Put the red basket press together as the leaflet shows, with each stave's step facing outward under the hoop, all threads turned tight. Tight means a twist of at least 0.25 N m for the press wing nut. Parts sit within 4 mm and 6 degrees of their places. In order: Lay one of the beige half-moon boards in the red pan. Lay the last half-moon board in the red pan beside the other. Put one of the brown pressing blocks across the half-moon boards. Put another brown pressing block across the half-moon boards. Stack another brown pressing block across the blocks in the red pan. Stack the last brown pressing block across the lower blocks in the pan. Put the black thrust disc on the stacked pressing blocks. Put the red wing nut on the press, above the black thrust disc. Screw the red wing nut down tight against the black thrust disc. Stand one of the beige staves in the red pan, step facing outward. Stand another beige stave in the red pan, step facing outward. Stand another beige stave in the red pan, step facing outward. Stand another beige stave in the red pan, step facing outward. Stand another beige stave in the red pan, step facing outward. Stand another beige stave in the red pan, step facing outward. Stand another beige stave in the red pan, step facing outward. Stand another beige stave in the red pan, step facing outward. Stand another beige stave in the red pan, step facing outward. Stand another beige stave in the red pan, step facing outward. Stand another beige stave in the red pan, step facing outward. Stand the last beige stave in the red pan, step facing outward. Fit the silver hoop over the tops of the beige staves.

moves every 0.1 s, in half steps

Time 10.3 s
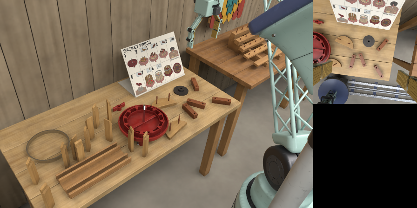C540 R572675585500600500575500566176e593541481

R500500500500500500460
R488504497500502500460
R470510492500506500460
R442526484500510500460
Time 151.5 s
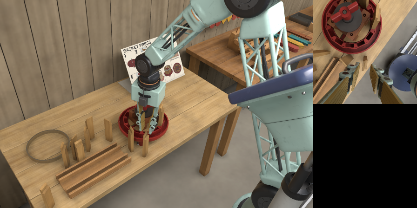C540 R503727476500600500593500462032e563554424

R501542498
R501566498500498500500
R501570498
R500562500
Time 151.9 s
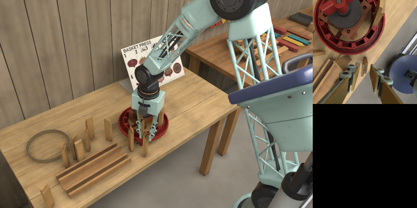C540 R504740476500600500593499463032e557559430

R500542500
R500518500
hold
hold
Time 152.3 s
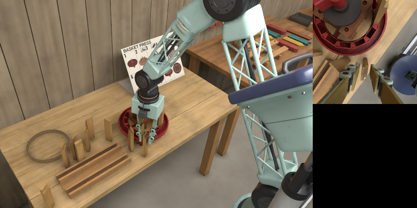C540 R504744476500600500593500463032e553561433

R500500500500500500468
hold
hold
hold
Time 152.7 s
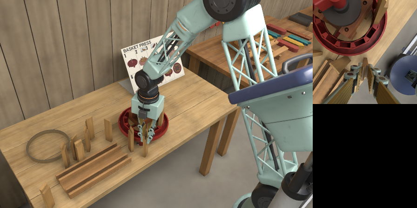C540 R503744476500600500593500463015e553561433

hold
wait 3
R500482500
R500462500500502500500
R501428505500508500500
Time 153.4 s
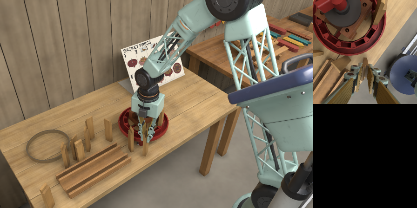C540 R504740476500600500593500463015e556560431

R499406513500518500500
R501396526498538499500
R500406542498558499500
R501422557498574499500
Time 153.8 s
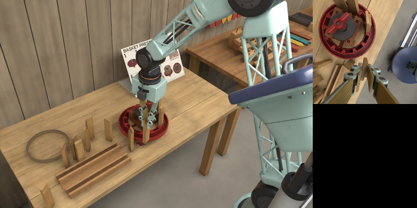C540 R504721481500600500580500441015e566553424

R503434562500584500500
R502450559501580498500
R501466549501568498500
R501490538501550498500
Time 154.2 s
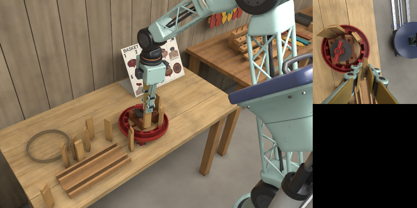C540 R504709492500600499537499407015e570553426

R500514528503536499500
R499542518503522499500
R499558509503512499500
R501554503
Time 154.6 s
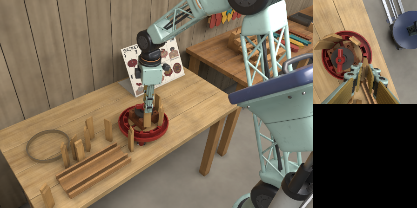C540 R504716496500600499520499402015e566556431

R502536501
R501514498
R500506500
hold
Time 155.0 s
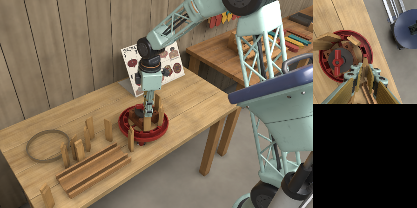C540 R504721496500600500519500402015e564557433

hold
R500508500
R498516499500502500500
R498524499
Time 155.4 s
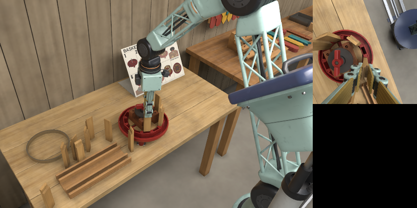C540 R504723496500600500519500402015e564558434

R498524499
R500528500
R500530500
R500530500
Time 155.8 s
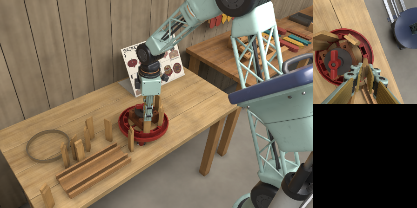C540 R504728496500600500519500402015e561560437

R500522500
R500512500
hold
hold
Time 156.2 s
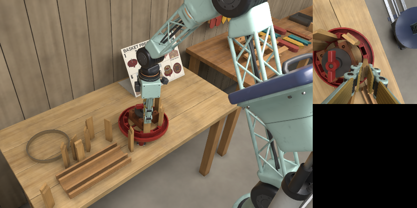C540 R504731496500600500519500402015e560561438

R500500500500500500517
hold
hold
hold
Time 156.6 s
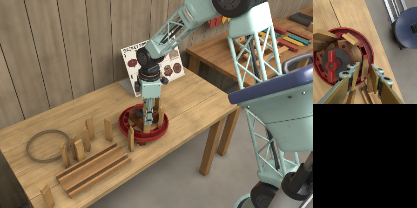C540 R504731496500600500519500402032e560561438

R500492500
R500474500
R500448500
R498424499
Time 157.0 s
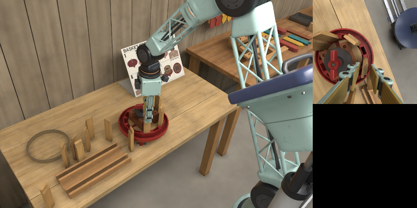C540 R504726496500600500519500402032e562559435

R490422489500496500500
R478440478498492499500
R457468458498486499500
R434490435498478499500
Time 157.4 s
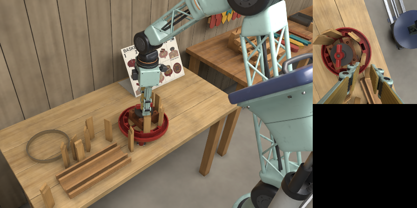C540 R500713492500600500524500403032e566555428

R418502419500474500500
R411510412500472500500
R409512411497470501500
R409512411497470501500
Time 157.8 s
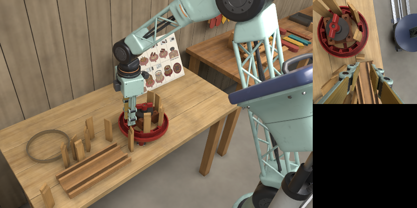C540 R482714474501600501542501409032e557556421

R409512411496470502500
R411512407496470502500
R408512408496470502500
R408512408498470503500
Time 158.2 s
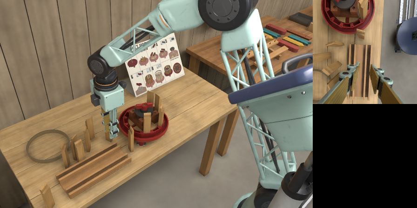C540 R464716456502600501561500420032e545559414

R409512411497470505500
R409512411495470504500
R407512410495472504500
R408514408496472502500
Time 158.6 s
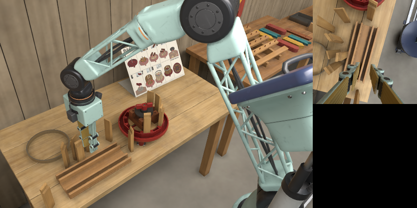C540 R445719438501600501576500435032e534564407

R410512409498470503500
R409512411498470503500
R409512411496470502500
R407514410496470502500
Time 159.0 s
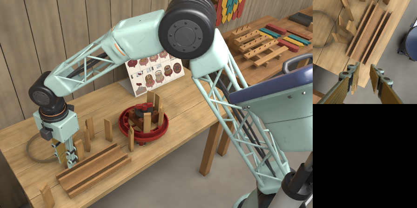C540 R426721419502600501588499452032e521571399

R416516418497472505500
R428518429497476505500
R448522450498484503500
R467526469498490503500
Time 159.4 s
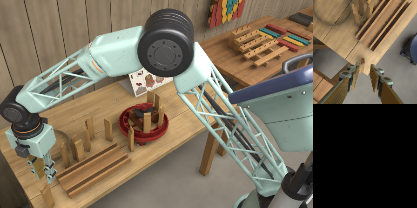C540 R412724404502600501595499467032e510578392

R485520486
hold
hold
R500502500
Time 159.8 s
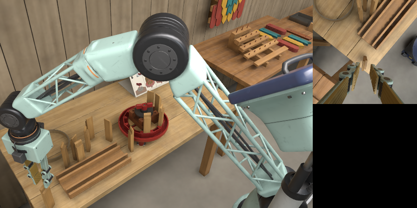C540 R410727403500600501595500469032e509579392

hold
hold
R500518500
R498540499500502500500
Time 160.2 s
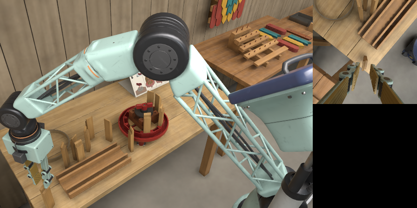C540 R410728403500600500595500469032e509580392

R498564499498504499500
R498572499
R500560500
R500542500
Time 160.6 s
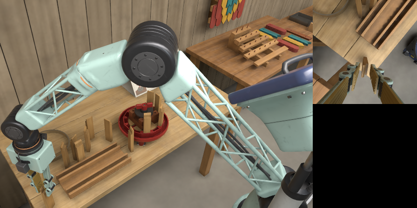C540 R409741402501600500595499468032e502585393

R502516501
hold
R500500500
R500500500502500501468
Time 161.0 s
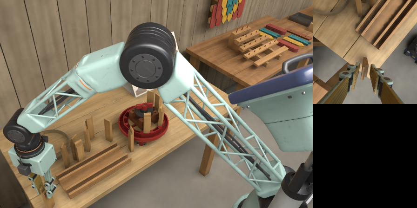C540 R410743402500600500595500468032e502586393

hold
hold
hold
hold
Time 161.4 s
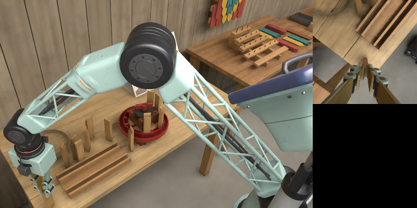C540 R410744403500600500595500468015e502586392

hold
hold
hold
R500480500
R500456500
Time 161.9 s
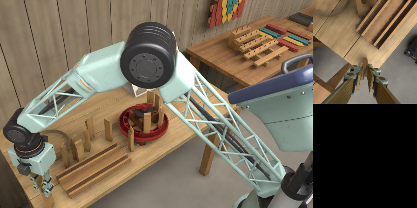C540 R409743403500600500595500468015e502585392

R504428505
R512416512500502500500
R534424532498504499500
R556440554498508499500
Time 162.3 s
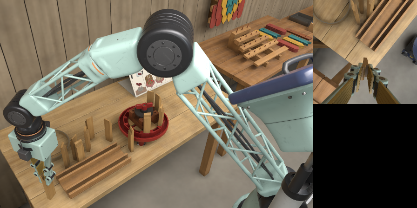C540 R414726407499600500594501466015e511578393

R576456576498512499500
R590456584499514497500
R595456587502514497500
R594458589502512497500
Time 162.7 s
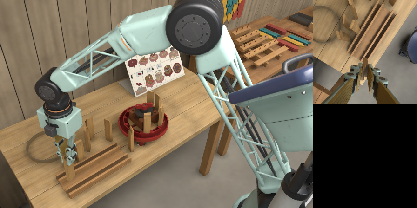C540 R432717424498600499590502457015e527567401

R594458589503512495500
R593458590501514494500
R594458589501514494500
R593458590503514495500
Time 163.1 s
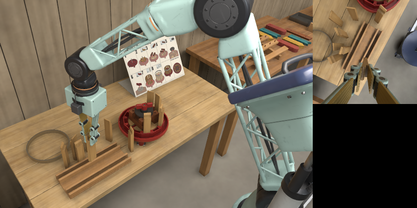C540 R451708442498600499586501449015e543559407

R594458589502514497500
R594458589502514497500
R596458590503512495500
R594458589503512495500
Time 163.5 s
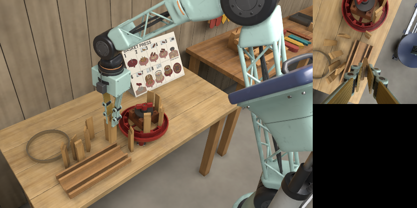C540 R471699460498600499581501441015e558553411

R594458589503514495500
R593458590503514495500
R593456590503514495500
R593460590503514495500
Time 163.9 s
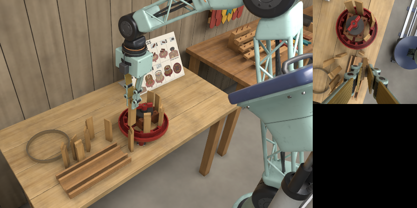C540 R490690478498600499575501433015e571549414

R596464590503514495500
R594470589503514495500
R586486582503512495500
R574504572503510495500
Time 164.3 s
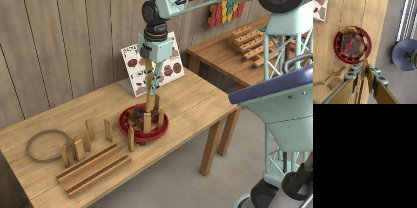C540 R508685495498600499568500427015e580548417

R553534552503508495500
R532560533
R516596516504502498500
R507618509
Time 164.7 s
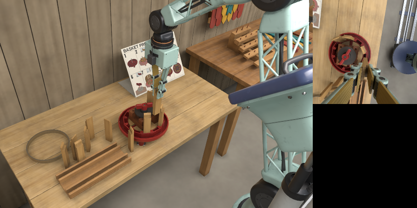C540 R515700501500600499566499425015e578550425

R502622504
R502604501
R501574498
R500546500
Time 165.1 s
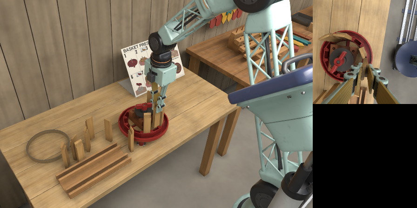C540 R515719502500600500566500425015e571555434

R500520500
hold
hold
hold
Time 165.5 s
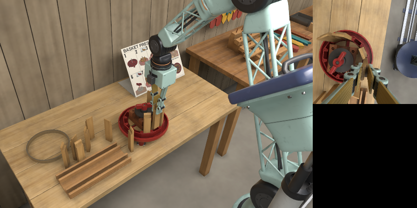C540 R515721502500600500566500425015e570556435

R498510499500502500500
R498518499
R498524499
R501522498
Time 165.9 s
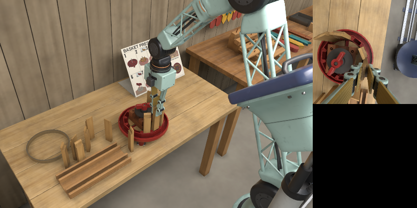C540 R515724502500600500565500424015e569557436

R501528498
R501532498
R500530500
R500520500
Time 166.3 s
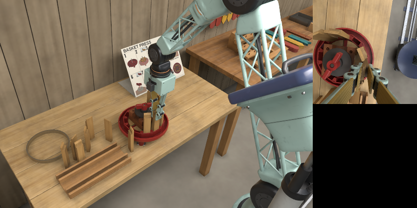C540 R515730501500600500565500424015e566559439

R500512500
hold
hold
R500502500500500500517
hold
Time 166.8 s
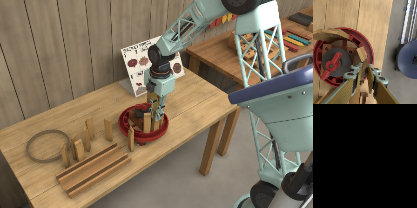C540 R515731501500600500565500424016e565559440

hold
hold
R500496500
R500480500
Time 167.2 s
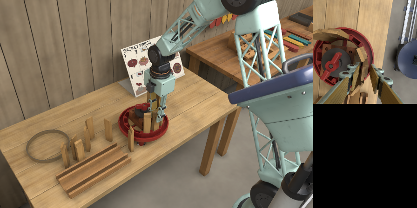C540 R515731501500600500565500424032e565559440

R500460500
R498434499500498500500
R494420499500494500500
R486430492498482499500
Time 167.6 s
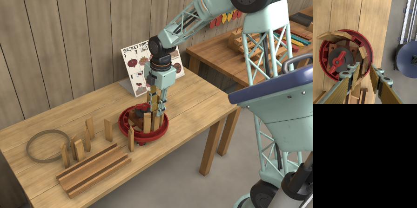C540 R514719501499600500567501425032e570555434

R474456485498466499500
R454482472498442499500
R437494460500420500500
R425500453500406500500
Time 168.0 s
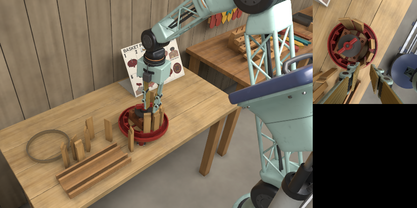C540 R506713496500600500590500456032e569554429

R425504453500404500500
R429518455499408502500
R436536459497416501500
R448550467497432501500
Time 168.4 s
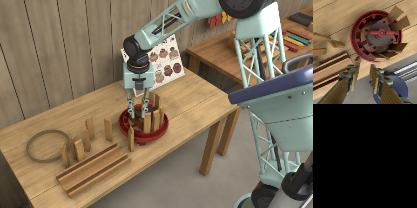C540 R491716487501600501598499521032e560557427

R460556476498450503500
R479548485498470503500
R490534494500484504500
R497518498
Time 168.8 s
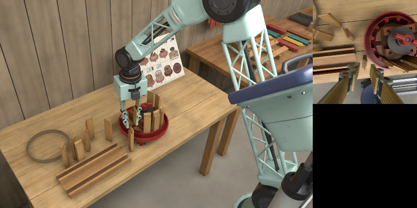C540 R485726483501600500589499546032e552561430

hold
hold
hold
R499520502500502500500
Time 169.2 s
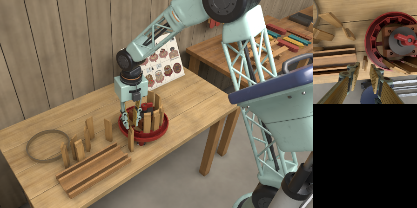C540 R485727483500600500589500546032e552561430

R497540505
R497564505498504499500
R499570502
R499562502
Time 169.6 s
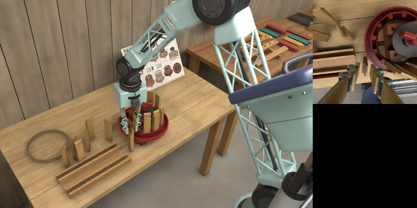C540 R485738484501600499590500544032e546566435

R500542500502500501500
R501518498
hold
hold
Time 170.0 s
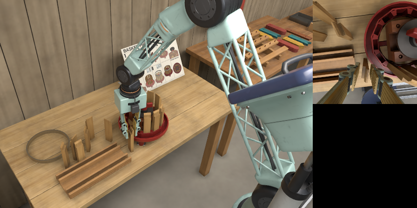C540 R485744484500600500590500544032e543568437

R500498500500500500468
hold
hold
hold
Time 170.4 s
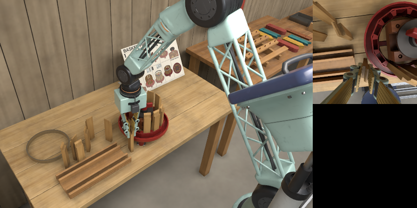C540 R485744484500600500590500544015e543568437

hold
hold
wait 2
R492494498
R484482493
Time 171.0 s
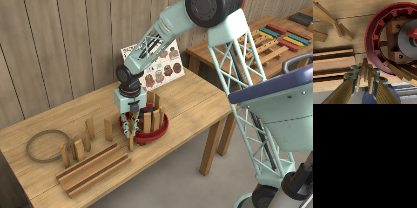C540 R484743483500600500590500544015e543568437

R486450492
R497418498500498500500
R506388506499492502500
R508374514499482502500
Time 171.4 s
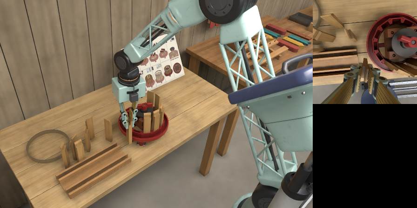C540 R483725483499600500588500548015e550562430

R517370526498462499500
R524374538499442497500
R529386545499432497500
R529398545499432497500
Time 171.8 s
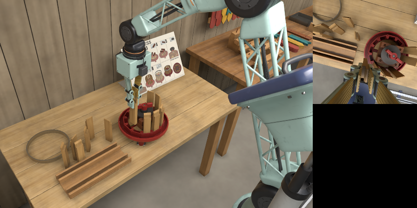C540 R488699491499600500562501579015e564554424

R526420539501442498500
R519446530501454498500
R513488522501468498500
R509528517501480498500
